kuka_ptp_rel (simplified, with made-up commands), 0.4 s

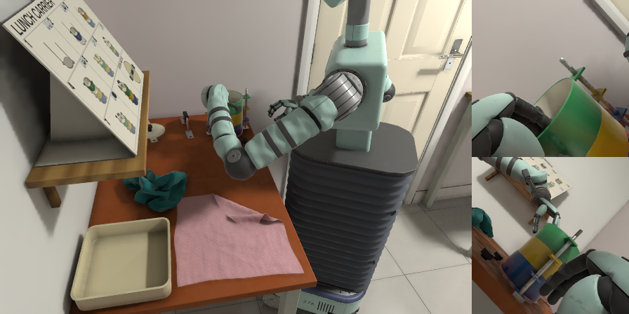R joints -32 28 -11 132 101 -20 -74, 302 -174 42, 59 41 -70, 58 39 72, 22, tips 13 22 105, 18 56 106, 4 56 105. L joints 49 40 -40 108 95 -59 -5, 460 2 141, 8 -37 -93, -22 90 -38, 18, tips 13 -23 104, 18 -54 105, 4 -54 105. Torso joints 243. Base. Camera 63 1074 753, 25 -76 -59, -95 -32 1

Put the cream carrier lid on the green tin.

R: GRIP(21.5)
L: PTP_REL {A1 0.48, A2 0.16, A3 0.05, A4 0.24, A5 0.16, A6 -0.22, A7 0.65}
L: GRIP(21.2)
L: SET_thumb({thumb_x -1.0, thumb_y -0.3, thumb_z 0.0})
L: SET_index({index_x -1.0, index_y -0.3, index_z 0.0})
